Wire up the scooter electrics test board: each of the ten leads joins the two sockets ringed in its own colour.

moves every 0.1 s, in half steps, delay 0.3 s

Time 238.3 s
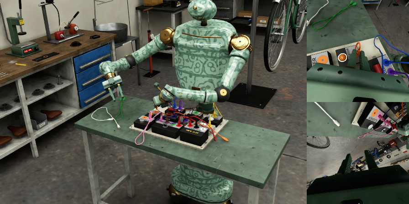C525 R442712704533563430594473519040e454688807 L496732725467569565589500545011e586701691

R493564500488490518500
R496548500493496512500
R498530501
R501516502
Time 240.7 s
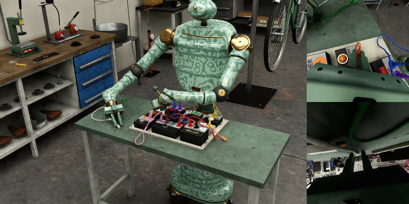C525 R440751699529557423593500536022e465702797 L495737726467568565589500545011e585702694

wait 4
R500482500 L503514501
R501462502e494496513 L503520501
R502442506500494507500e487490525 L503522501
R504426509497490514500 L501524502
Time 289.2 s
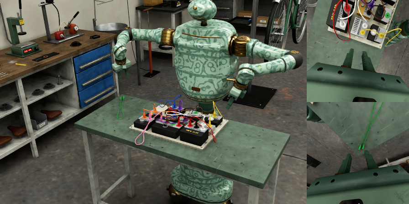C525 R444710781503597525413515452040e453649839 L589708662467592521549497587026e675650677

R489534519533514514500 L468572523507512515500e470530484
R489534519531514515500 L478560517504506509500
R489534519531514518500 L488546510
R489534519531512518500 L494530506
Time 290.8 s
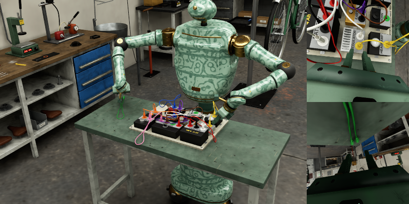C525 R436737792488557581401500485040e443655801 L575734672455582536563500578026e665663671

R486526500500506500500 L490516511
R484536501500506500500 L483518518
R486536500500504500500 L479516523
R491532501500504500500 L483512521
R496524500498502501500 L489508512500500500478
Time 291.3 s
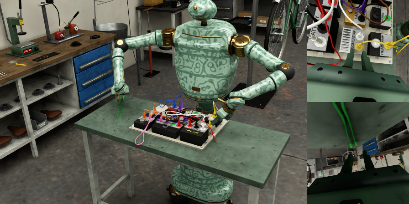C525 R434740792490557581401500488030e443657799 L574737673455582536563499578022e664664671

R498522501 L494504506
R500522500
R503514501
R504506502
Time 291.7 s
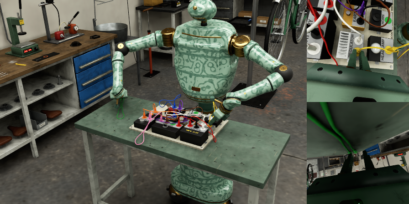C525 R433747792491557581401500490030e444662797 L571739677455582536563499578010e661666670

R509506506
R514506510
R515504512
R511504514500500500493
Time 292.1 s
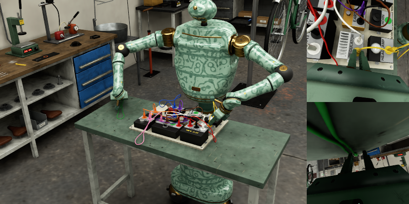C525 R433749792491557582401500489029e444664796 L571739677455582536562500578010e661666670

R506506517
R500506519498500501495
R496508519
R495510518
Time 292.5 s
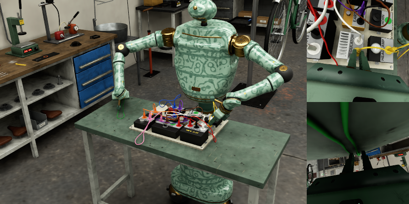C525 R435749793491557582401500489022e444663797 L571739677455582536562500578010e661666670

R495512515
R496512512501500502482
hold
hold
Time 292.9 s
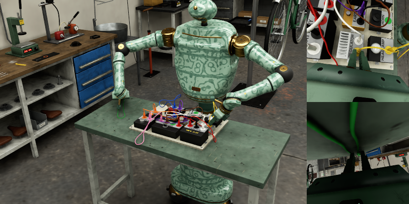C525 R435749795492558581401500490018e444663799 L571739677455581536563500578010e661666670

hold
hold
hold
hold
hold
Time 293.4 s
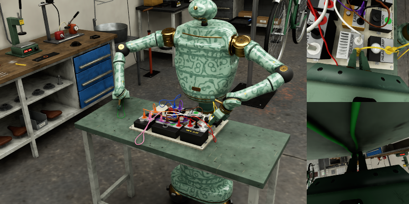C525 R436749795493557582400501491006e444664798 L571739677455581536562500578010e661666670

R496502505 L499508503
R500492500 L501514502
R494488494498498501500 L501518502
R487490487 L501520502
R484498482 L501522502
R482506480
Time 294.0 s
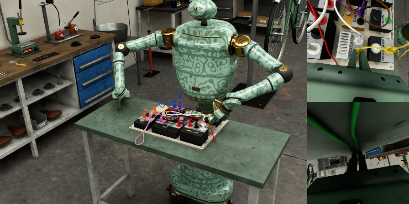C525 R436748795492557582401500490006e444663799 L571739677455581537563500578010e661666670

R488510489
R495508496500500500515
L501512502
R500502500 L501504502
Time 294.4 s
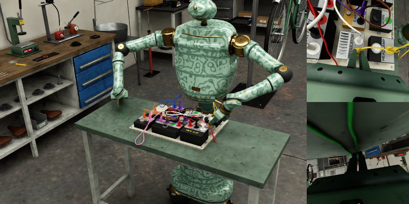C525 R433748792492557582401500490006e444663796 L571740677454581537563500578010e661667670

R500498507498508501500 L501500502
R501496516498514501500 L501496502
R502502518500512500500
R503508515
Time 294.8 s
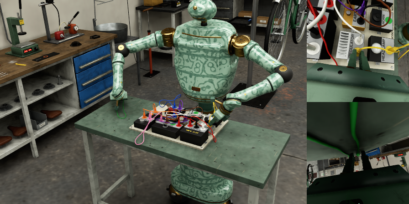C525 R432749792492557582401500490021e445664796 L571740677455581537562500578010e661667670

R500508507
R500508504
R500508504500500500478
hold
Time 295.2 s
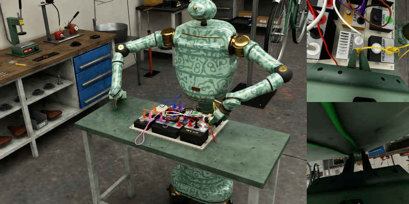C525 R432749795498557582400500497021e444664798 L571740677456582536563500578010e661666670

R499508506
hold
hold
hold
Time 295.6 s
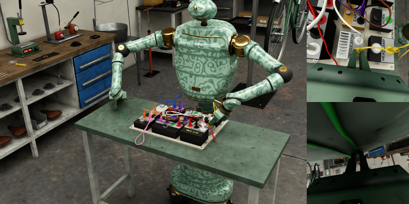C525 R433749795498557582400500498011e445664797 L571740677455582536563500578010e661666670

hold
hold
L501496502500502500510
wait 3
R499498503 L503494498
R501482502 L507482496
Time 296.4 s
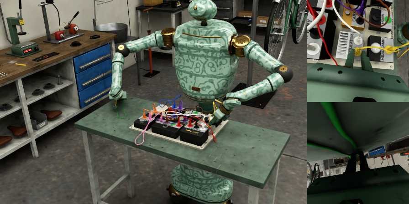C525 R433749795498557582400500498011e445664797 L571739677455582537563500577020e661666670

R508460490497498495500 L515464490499498498500
R518442472490494485500 L523450485498496497500
R527438454485492477500 L531436478497492492520
R537442440482492471500 L536426472493488485500
R547448429480490470500 L543418467490484480500
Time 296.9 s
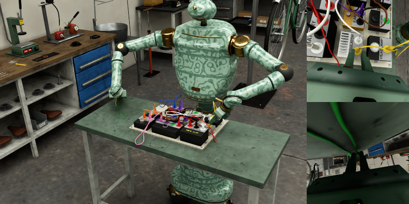C525 R433745794498558581400501497011e444661799 L572735676456582536563500578020e663664671

R554456425479488468500 L546418465491482479500
R558464424478488469500 L552422462491480479500
R563468424476488470500 L557424459489480479500
R566472426476486470500 L562428455489482479500
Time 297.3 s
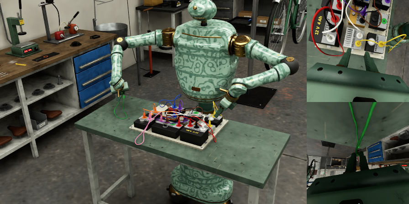C525 R440733782505568573403519489011e443654801 L580720669461588528556499583040e670656673

R570476428475486473500 L563436454491482479500
R574480431474486474500 L563450454492484481500
R575484432474486474500 L562468455492486484500
R579486434474486474500e503506475 L555486460493488485500
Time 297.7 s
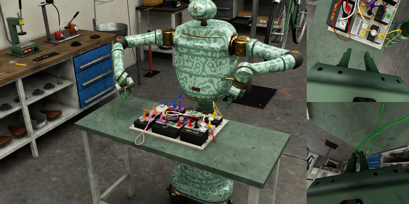C525 R453726765514577562411537475011e443652797 L592704660471595515543498590040e675649677

R583488437472486475500 L546504468494490487500
R584490438470484476500 L531510478496492491500
R587492443469484477500 L515506490
R588494448470484479500
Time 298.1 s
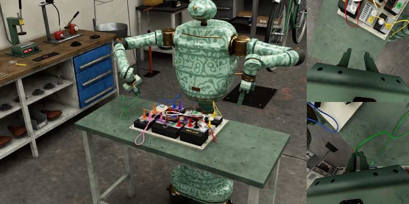C525 R469722751524584549422546458011e443654792 L604696651482598507533499594040e678647681

R590496451468486480500
R594496453468486480500
R593498456466484481500
R594500461467484483500
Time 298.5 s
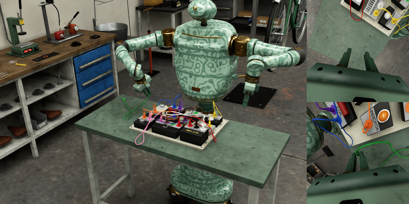C525 R487721738532589533436546439011e444657787 L608698648486599505530500595040e679647681

R596504464466486484500
R598506467464486485500
R597508470464486485500
R598512475465486487500
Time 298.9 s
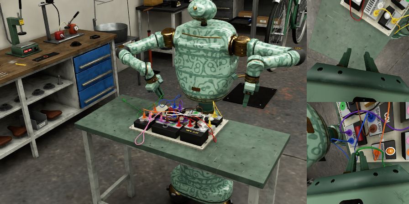C525 R507720729541590517450537422011e447664781 L608698648486599505530500595040e679647681

R601516475464486488500
R598520479463486491500
R595526484462486493500
R582534487468490495500
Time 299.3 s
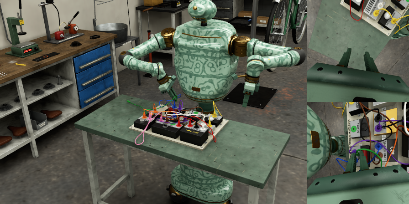C525 R528722723549587500463521410011e451673776 L608698648486599505530500595040e679647681

R566540491478494495500e532542484
R546538494
R527532497
R512522497497500499500
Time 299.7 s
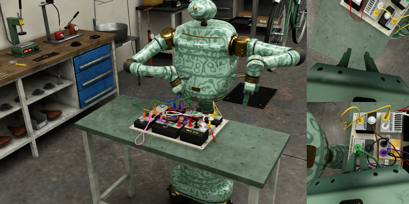C525 R547727719554583483473498404011e458683770 L608698648486599505530500595040e679647681

R506510498
R503504501500500500500
hold
hold
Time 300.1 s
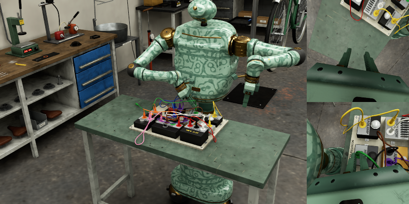C525 R554734718555581480474494404011e463688768 L608698648486599505530500595040e679647681

hold
hold
R500500500
L498500501
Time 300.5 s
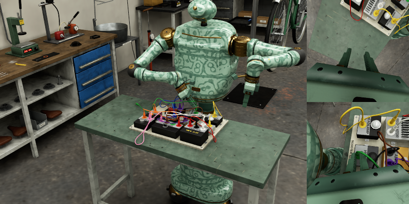C525 R554734717555581480474494404011e463689768 L608698648486599505530500595040e679647681

hold
L499498503
hold
hold
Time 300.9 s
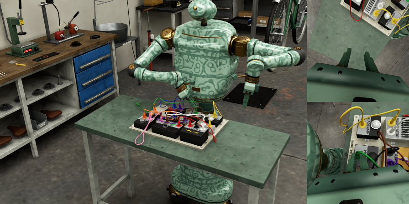C525 R554734717555581480474494404011e463689768 L608698648486599505530500595040e679647681

L500500500
hold
hold
R500502500
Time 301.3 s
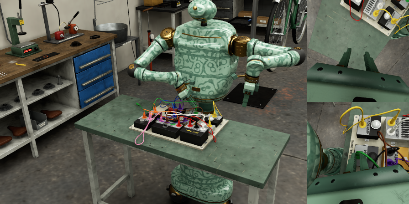C525 R554734717555581480474494404011e463689768 L608698648486599505530500595040e679647681

R499506498
R499510498
R500514500
R501516502
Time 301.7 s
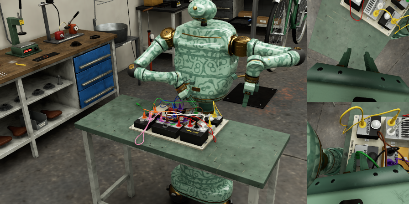C525 R554734717555581480474494404011e463689768 L608698648486599505530500595040e679647681

R501514502
R498512501
hold
hold
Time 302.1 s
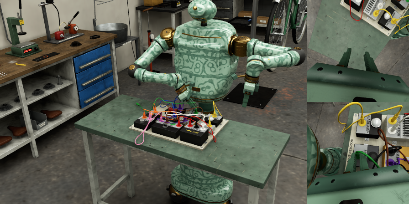C525 R554737717555581480474494404011e464690769 L608698648486599505530500595040e679647681

R500516500
R500524500
R500524500
R498520501
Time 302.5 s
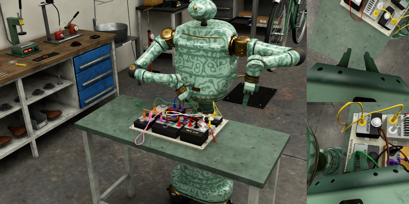C525 R554738717556580479474493404011e464691769 L608698648486599505530500595040e679647681

R500522500
hold
hold
hold
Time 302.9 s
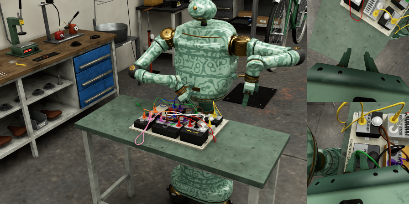C525 R554739717557580479474493404012e464692770 L608698648486599505530500595040e679647681

R498510501
R498504501
R498500501
R498498501
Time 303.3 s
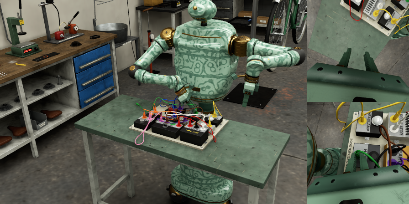C525 R554740717557580480474494404011e464692770 L608698648486599505530500595040e679647681

hold
hold
R500498500500500500510
R500498500500500500508
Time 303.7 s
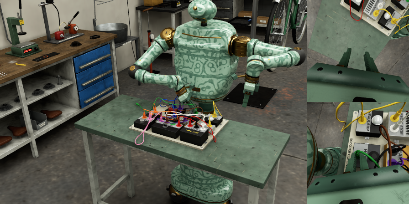C525 R554740717555581480474494404011e464692770 L608698648486599505530500595040e679647681

hold
hold
R497490502
R492476505
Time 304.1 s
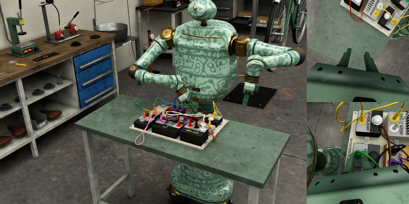C525 R554739717555581480474494404019e464691769 L608698648486599505530500595040e679647681

R482458509504500502500e481468496
R474442515509502506500e476452489
R464434521518506512521
R454432528527508516500
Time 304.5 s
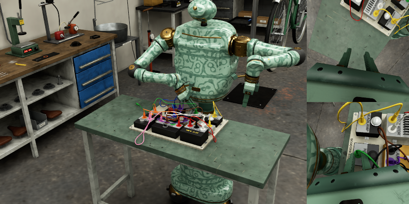C525 R553736718555581480474494404019e463690770 L608698648486599505530500595040e679647681

R445434533532508520500
R440440536533508522500
R435444540532510524500
R432448542531510525500
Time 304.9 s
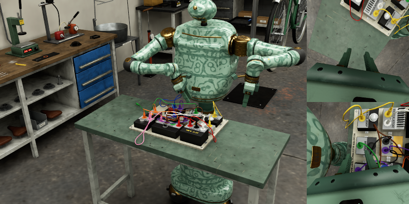C525 R544722722547588490469505405040e458679767 L608698648486599505530500595040e679647681

R427454545531510525500
R423460547531510525500
R422466548529512526500
R418470551528512529500
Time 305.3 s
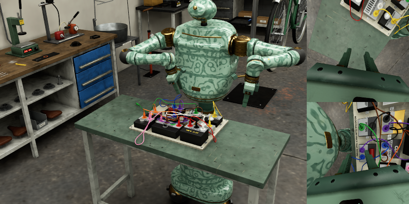C525 R530710731531595508460520410040e453664765 L608698648486599505530500595040e679647681

R417478552527510530500
R418486551527510530500
R414492551525510531500
R414500551523510532500
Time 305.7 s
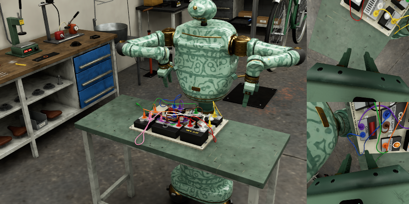C525 R514703741514596525448529419040e449652770 L608698648486599505530500595040e679647681

R416510550522510534500
R417518549522510534500
R421530547520510535500
R426540543521508536500
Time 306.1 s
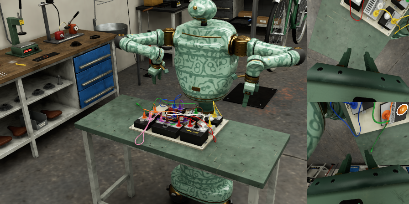C525 R496703751495591541436529429040e446644778 L608698648486599505530500595040e679647681

R432550539519508537500
R442560535517508537500
R450570530515506538500
R460576523515504538500
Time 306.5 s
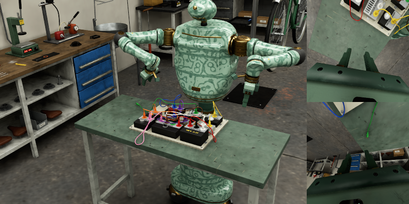C525 R480709761477580555425522437040e445641781 L608698648486599505530500595040e679647681

R470576517513504535500
R480570510510502530500
R489556505506500520500
R495540503
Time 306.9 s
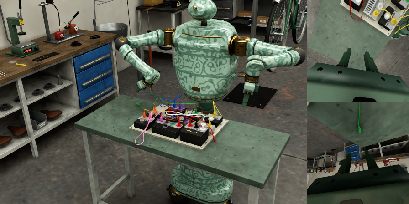C525 R470724767460565565418507443040e447647775 L608698648486599505530500595040e679647681

R498526501
R500514500
hold
hold
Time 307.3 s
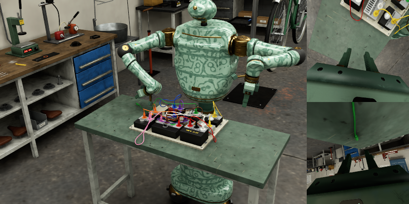C525 R468735768453557568418500443040e451657767 L608698648486599505530500595040e679647681

hold
R494512509500502500481
R486526516
R486538516
R489544512
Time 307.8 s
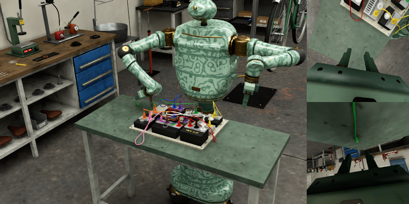C525 R468736768453557567418500443040e451658767 L608698648486599505530500595040e679647681

R494544506
R497536502
R498526501
R500518500
